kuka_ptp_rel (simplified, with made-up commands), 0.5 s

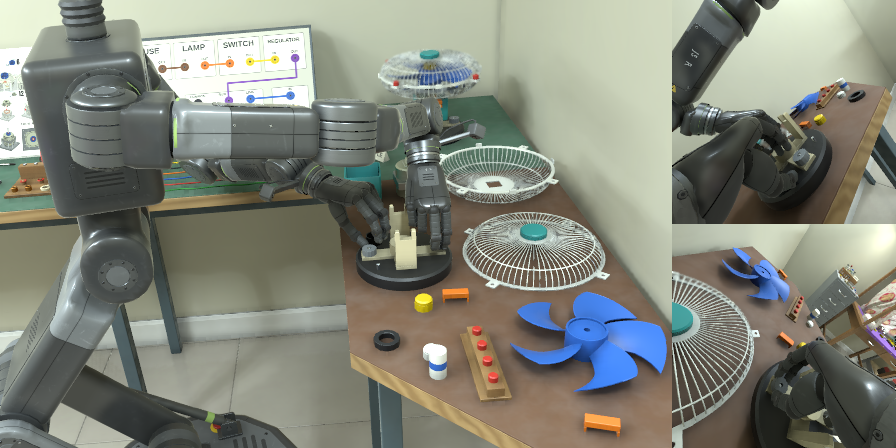R joints 84 10 -103 60 -106 108 -25, 530 -149 49, 0 0 -100, -23 -97 0, 16, tips 16 30 124, 24 61 125, 6 62 125, -10 43 56, -22 42 51. L joints 27 20 -57 109 14 -34 19, 419 -101 51, 35 -44 -82, -51 65 -57, 30, tips 15 -24 124, 24 -69 125, 6 -69 126, -10 -40 66, -21 -39 60. Torso joints 313. Camera 110 -1194 688, 19 86 -47, 96 -26 -7

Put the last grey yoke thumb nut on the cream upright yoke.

R: PTP_REL {A1 -2.55, A2 -9.43, A3 3.68, A4 -30.83, A5 13.78, A6 5.17, A7 18.70}
R: GRIP(1.6)
L: PTP_REL {A1 -0.06, A2 0.02, A3 0.01, A4 0.05, A5 -0.05, A6 0.01, A7 0.00}
L: GRIP(47.8)
L: SET_thumb({thumb_x -1.0, thumb_y -0.1, thumb_z 0.2})
